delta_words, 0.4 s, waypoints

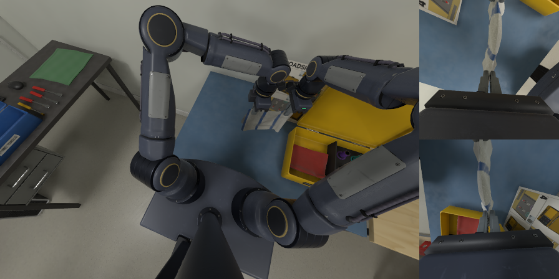R 330 541 357, -1 100 0, 4 0 100, 3. L 190 540 362, -1 100 0, -4 0 -100, 4. Base. Head 21 67. Camera 786, 0 92 39, 100 0 0

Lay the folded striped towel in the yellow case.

R right 30 down 1 near 23 cw 18 close 1 L right 37 down 2 away 20 cw 18 close 2 B500500500
